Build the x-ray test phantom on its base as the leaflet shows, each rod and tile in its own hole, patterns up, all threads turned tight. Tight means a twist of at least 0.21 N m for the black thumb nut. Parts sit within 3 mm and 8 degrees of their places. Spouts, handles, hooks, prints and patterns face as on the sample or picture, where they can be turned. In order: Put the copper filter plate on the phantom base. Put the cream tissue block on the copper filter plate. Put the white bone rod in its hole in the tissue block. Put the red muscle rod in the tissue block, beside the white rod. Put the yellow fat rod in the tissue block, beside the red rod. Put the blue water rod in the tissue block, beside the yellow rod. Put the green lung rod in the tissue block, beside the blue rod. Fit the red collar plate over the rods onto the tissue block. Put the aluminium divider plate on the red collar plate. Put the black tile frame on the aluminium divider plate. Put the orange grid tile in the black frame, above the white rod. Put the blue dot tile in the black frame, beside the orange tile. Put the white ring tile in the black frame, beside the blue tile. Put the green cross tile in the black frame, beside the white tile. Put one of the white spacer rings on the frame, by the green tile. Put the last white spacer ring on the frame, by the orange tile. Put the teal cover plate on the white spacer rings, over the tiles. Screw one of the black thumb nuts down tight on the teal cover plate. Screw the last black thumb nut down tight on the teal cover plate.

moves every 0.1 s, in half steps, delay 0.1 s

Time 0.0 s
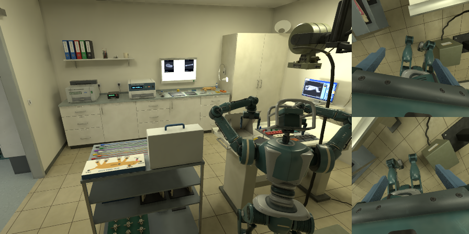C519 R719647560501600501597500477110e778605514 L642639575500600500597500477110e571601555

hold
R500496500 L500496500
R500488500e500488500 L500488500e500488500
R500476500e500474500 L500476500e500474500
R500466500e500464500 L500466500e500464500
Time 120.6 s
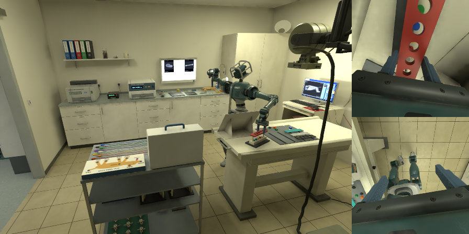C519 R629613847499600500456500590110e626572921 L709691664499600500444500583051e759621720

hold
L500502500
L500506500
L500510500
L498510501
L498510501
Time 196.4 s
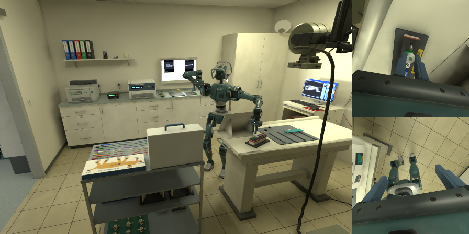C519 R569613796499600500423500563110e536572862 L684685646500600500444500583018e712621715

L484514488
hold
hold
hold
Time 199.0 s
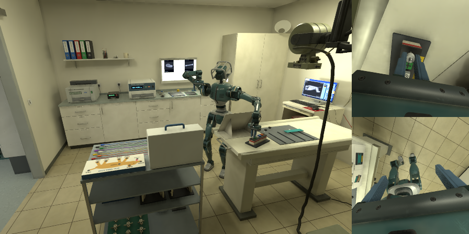C519 R569613796499600499423500563110e536572862 L684695646500600500444500583018e712625715

hold
hold
hold
L500500500
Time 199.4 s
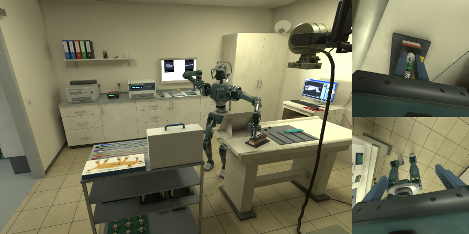C519 R569613796499600500423500563110e536572862 L684695647500600500444500583018e712625715

hold
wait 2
L500500500501500502500
L500504500
L500508500
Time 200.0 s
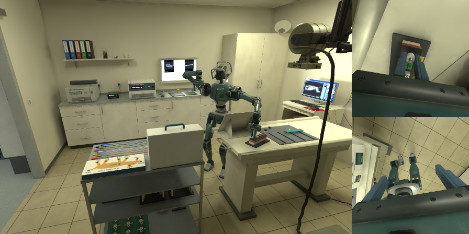C519 R569613796499600500423500563110e536572862 L684695647499600500444499583018e712625715

L500510500
L500510500
L500510500
L500510500
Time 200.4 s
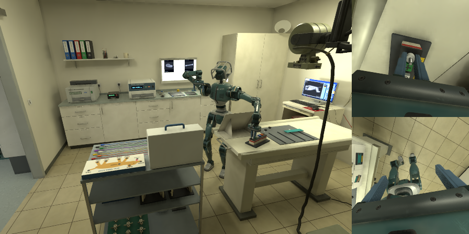C519 R569613796499600500423500563110e536572862 L684697647499600500444499583018e711626715

L500510500
L500510500
L500508500
hold
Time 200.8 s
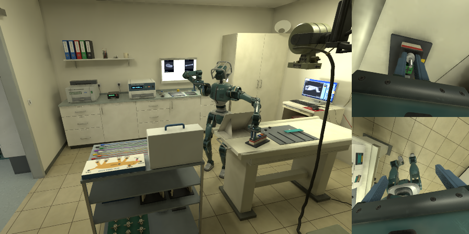C519 R569613796499600500423500563110e536572862 L684699647499600500444499583018e711627715

hold
L500504500500500500511
hold
hold
hold
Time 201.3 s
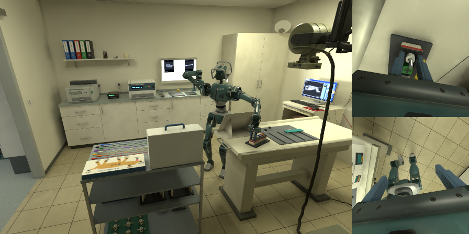C519 R569613796499600500423500563110e536572862 L684700647499600500444499583029e711627715

L500498500
L504486503
L508468507500498500500
L526458522500492500500
L548456542500486500504
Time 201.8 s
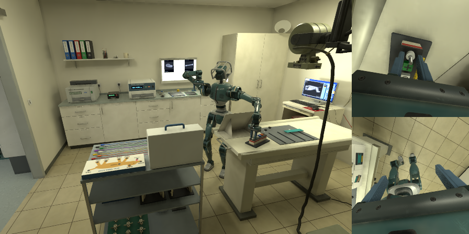C519 R569613796499600500423500563110e536572862 L686695648499600500443499582029e716625717

L569466555500482500500
L579480564500480500500
L581488567500478500500
L584490570500478500500
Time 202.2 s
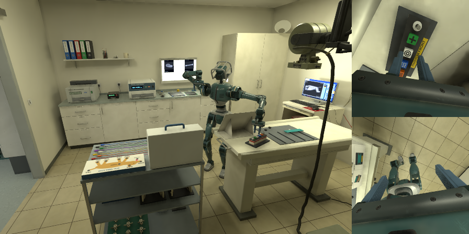C519 R569613796499600500423500563110e536572862 L701689660499600499432500573033e737622730

L585490572503478501500
L585490572503478501500
Re500500500 L584490570500478500500e559500582
L584490570500478500500e552504586
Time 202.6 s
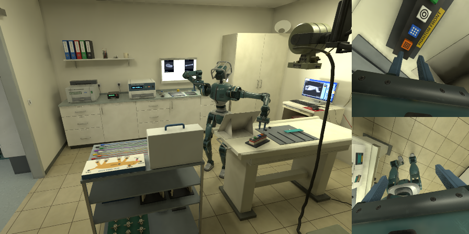C519 R569613796499600500423500563110e536572862 L720686676499600499420500560033e752620747

L581492567502480499500e542504580
L576492563502482499500
L568500556500482500500
L562512550500484500500
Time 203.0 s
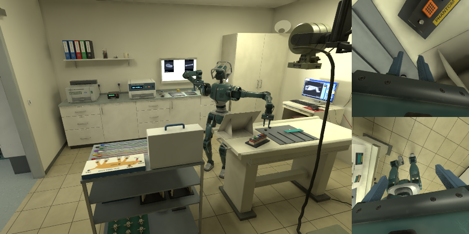C519 R569613796499600500423500563110e536572862 L738685690500600499412500548033e760620765

L546524538502488499500
L526532522503492501500
L511526508
L503512501500500500500
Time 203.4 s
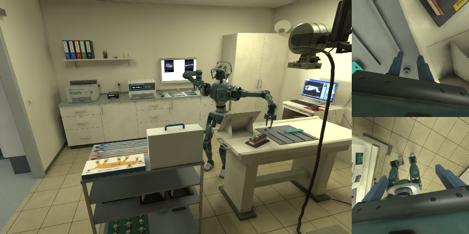C519 R569613796499600500423500563110e536572862 L746690697499600500408499540033e761620770

hold
hold
hold
B497502500
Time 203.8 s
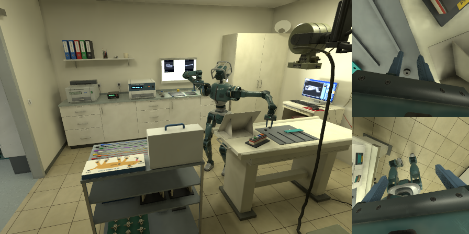C519 R569613796499600500423500563110e536572862 L746691697499600500409500540033e761620770

B491507500
B482514499
B474521499
B468526499
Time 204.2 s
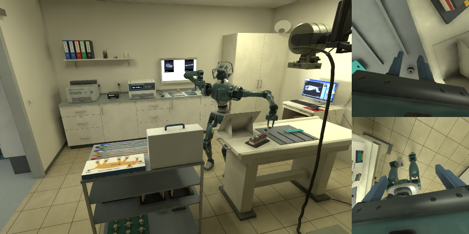C519 R578613798499600500423500564110e545572864 L754691699500600500409500541033e770620772

B463530499
B459532499
B457533499
B458533499
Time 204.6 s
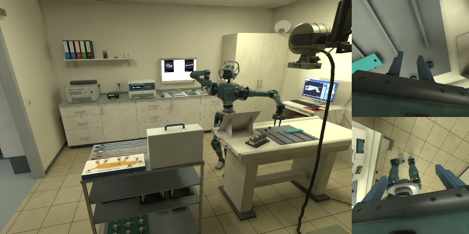C519 R600613803499600500423500564110e567572869 L776691703499600500409500541033e791620776

B460532499
B463530499
B468526499
B475520499
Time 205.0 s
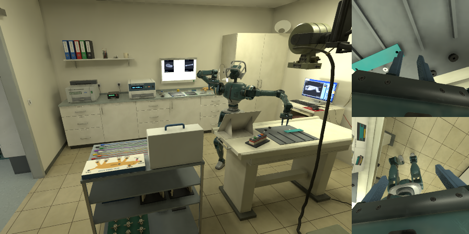C519 R621613808499600500423500564110e588572874 L797691707499600500409499541033e812620780

B482514499
B490508500
hold
hold
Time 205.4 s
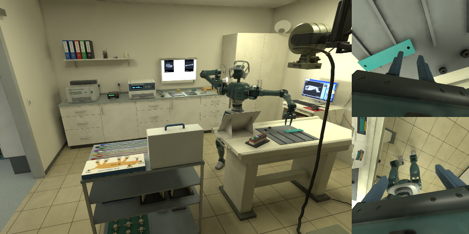C519 R627613809499600500423500564110e595572875 L803691709499600500409499541033e819620781

hold
hold
hold
hold
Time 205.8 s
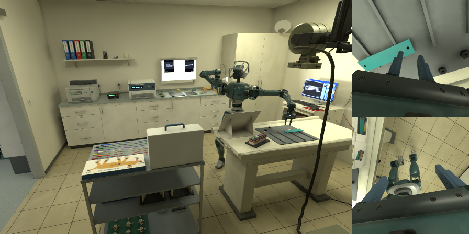C519 R627613809499600500423500564110e594572875 L803691708499600500409500541033e818620781

hold
L513508511500496500500
L528516526500492500500
L547526543500488500500
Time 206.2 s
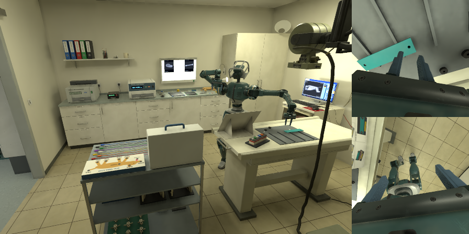C519 R627613809499600500423500564110e594572875 L806693711500600500408500538033e819620784

L558534555500486500500
L563538559500484500500e509506557
L562536557500484500500e506510552
L549528544500486500500
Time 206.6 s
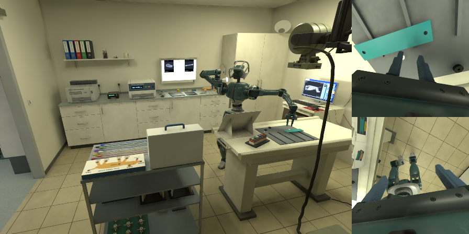C519 R627613809499600500423500564110e594573875 L819701723499600500404500528033e820621795

L533518530500490500500
L515510515
hold
hold
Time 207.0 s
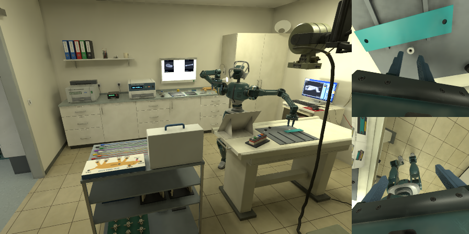C519 R627613809499600500423500564110e595572875 L823703727499600500403500523033e821621798

hold
hold
L500524500
L500548500
L500552500
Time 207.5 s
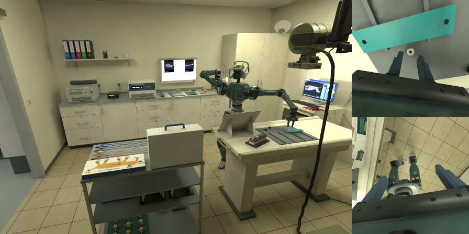C519 R627613809499600500423500564110e595572875 L823708727499600500403500523033e821622796

L498542501500500500479
L500524500
hold
hold
